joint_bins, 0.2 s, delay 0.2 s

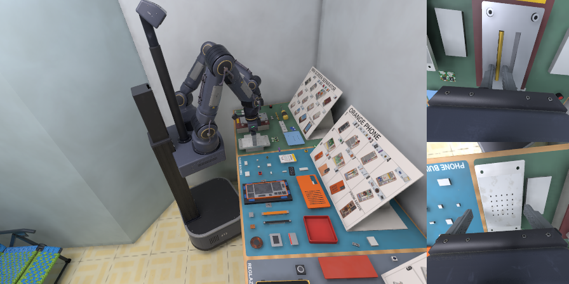R joints 3 16 2 134 -37 36 55, 311 -228 76, 0 0 -100, 42 91 0, 106. L joints -34 52 1 90 -22 52 26, 442 -55 81, 0 0 -100, 41 91 0, 17. Torso joints 498. Base. Camera -142 -1081 766, 21 79 -57, 91 -37 -19

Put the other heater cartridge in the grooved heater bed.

128 128 128 128 128 128 128 245 127 124 127 123 132 136 132 32 128 128 128 128
